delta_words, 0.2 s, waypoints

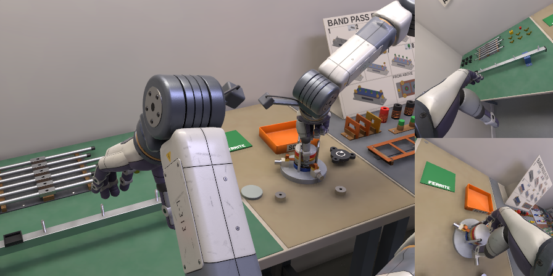R 233 598 974, 9 100 -2, 14 1 99, 38, tips 15 11 124, 15 83 126, 6 44 74, -10 40 66, -22 39 59. L -91 424 545, 0 100 0, 72 0 -70, 96, tips 15 12 123, 21 -106 124, 4 -106 125, -13 -107 122, -28 -104 102. Base. Camera 665, 0 50 86, 100 1 0

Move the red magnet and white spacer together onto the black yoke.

R down 3 open 1t500500500i500500500m500500500r500500500l500500500 L right 0 B500500500
